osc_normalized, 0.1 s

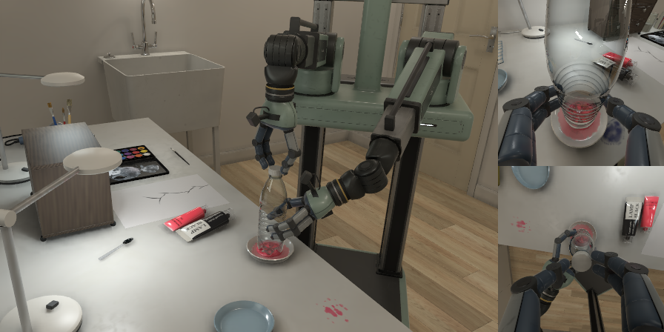R 575 -173 229, 0 0 -100, -53 -85 0, 31, tips 0 -25 145, 12 23 146, -12 24 147. L 572 -171 80, 24 -83 -50, -96 -28 0, 55, tips 0 37 145, 12 -35 146, -12 -35 146. Camera 1498 0 623, -89 -23 -39, -26 97 2

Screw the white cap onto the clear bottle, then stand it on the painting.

[0.002, -0.010, 0.104, -0.010, -0.043, 0.001, -0.42, 0.000, -0.052, 0.001, 0.000, 0.056, 0.001, 0.000, 0.052, 0.000, -0.007, -0.011, 0.004, 0.000, 0.000, 0.000, 0.36, 0.000, 0.000, 0.000, 0.000, 0.000, 0.000, 0.000, 0.000, 0.000]
